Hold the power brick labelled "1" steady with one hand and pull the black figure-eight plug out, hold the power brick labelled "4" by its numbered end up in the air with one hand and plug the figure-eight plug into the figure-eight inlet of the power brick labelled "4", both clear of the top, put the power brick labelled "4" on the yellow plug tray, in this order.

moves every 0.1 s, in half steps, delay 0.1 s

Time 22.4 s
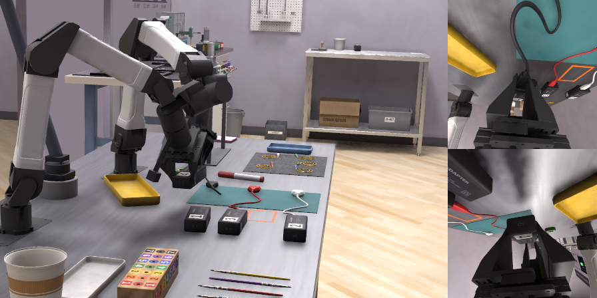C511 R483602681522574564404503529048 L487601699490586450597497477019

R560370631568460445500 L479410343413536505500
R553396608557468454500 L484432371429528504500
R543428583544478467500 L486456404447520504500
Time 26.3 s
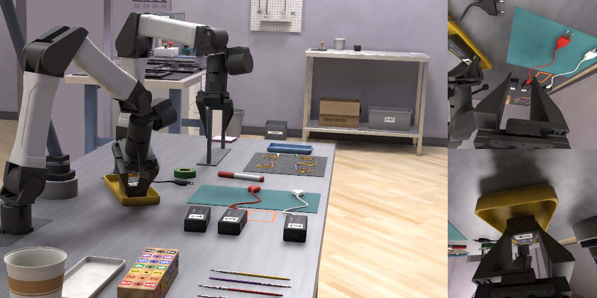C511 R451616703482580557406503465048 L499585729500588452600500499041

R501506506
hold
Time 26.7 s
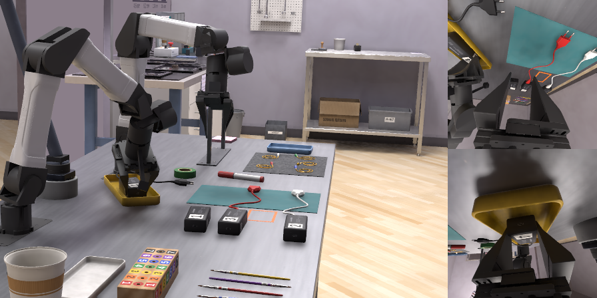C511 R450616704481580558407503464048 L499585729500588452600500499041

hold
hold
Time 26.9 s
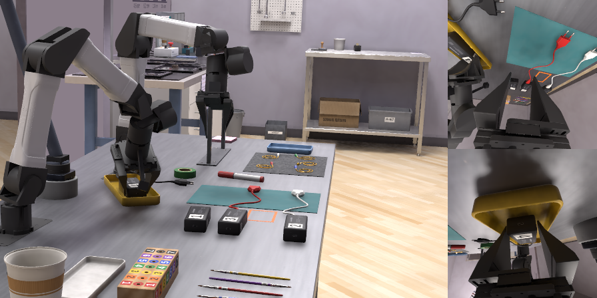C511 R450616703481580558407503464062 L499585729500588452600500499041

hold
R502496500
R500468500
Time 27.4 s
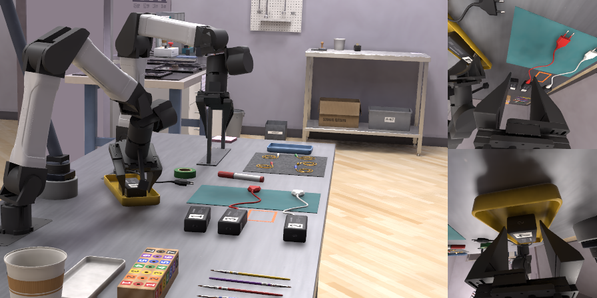C511 R450615703481580558407503464063 L499585729500588452600500499041

R487418454
R482426428500500500500
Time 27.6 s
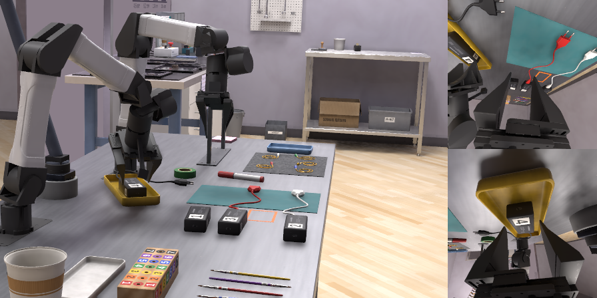C511 R450607702481579558407504464063 L499585729500588452600500499041

R479436415
R485458436
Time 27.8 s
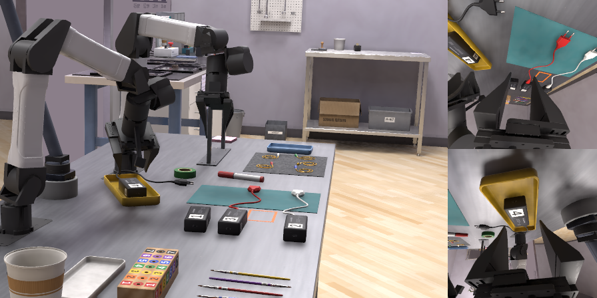C511 R449598694481580558407504464063 L499585729500588452600500499041

R491480469
hold
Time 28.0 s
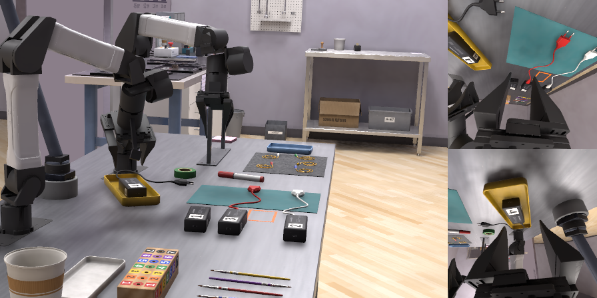C511 R447595688481580558407504464063 L499585729500588452600500499041

hold
hold
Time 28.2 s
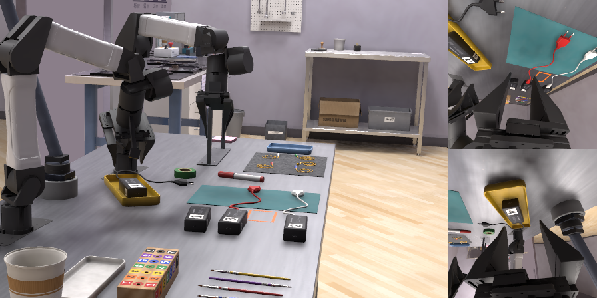C511 R447595688482580558407504465063 L499585729500588452600500499041

hold
hold
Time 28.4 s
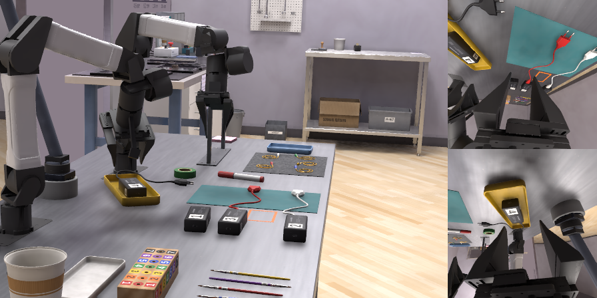C511 R447595688482580558407504465063 L499585729500588452600500499041

hold
hold
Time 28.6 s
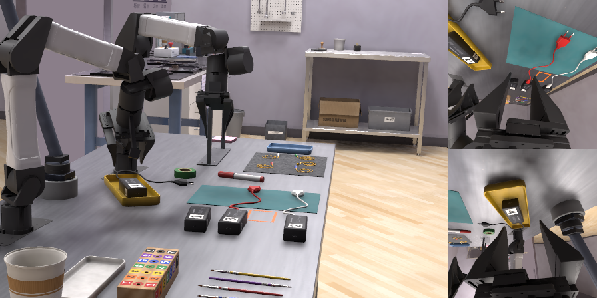C511 R447595688482580558407504465063 L499585729500588452600500499041

hold
hold
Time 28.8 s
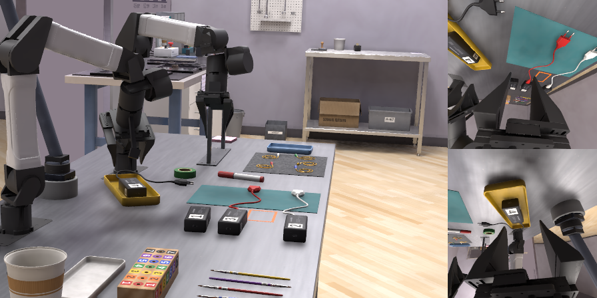C511 R447595688482580558407504465063 L499585729500588452600500499041

done
